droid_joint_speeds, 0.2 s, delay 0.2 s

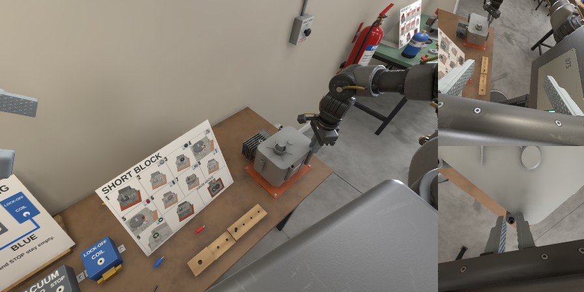R joints 85 73 -115 86 -60 1 -142, 410 -598 174, 0 1 -100, 91 -42 0, 17. L joints 96 39 -38 132 -65 34 -47, 331 68 664, -13 -81 -56, -97 -3 26, 110. Torso joints 914. Base. Camera 118 -36 806, 57 -30 -77, -47 -88 0

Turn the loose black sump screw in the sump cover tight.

[0.01, 0.02, 0.00, 0.01, -0.01, 0.00, -0.01, 1.00, 0.00, 0.00, 0.00, 0.01, 0.00, 0.00, 0.01, 0.00, 0.000, 0.000, 0.000, 0.00]
